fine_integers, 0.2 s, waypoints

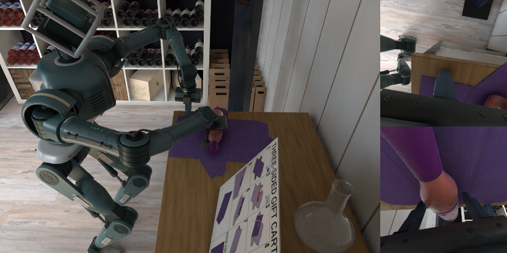R 550 60 39, 10 63 -77, -98 -4 -17, 78. L 417 187 14, -1 2 -100, 100 4 -1, 0. Base. Camera 608 -882 834, -13 76 -64, 99 16 -1
55021,6031,3942,-18654,16783,4933,7801,41719,18745,1414,-21653,-22461,-41,0,0,0,0

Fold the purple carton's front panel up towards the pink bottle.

54526,3347,7216,-18697,16825,4921,7801,41675,18722,1457,-21653,-22463,-54,0,5,-14,-1
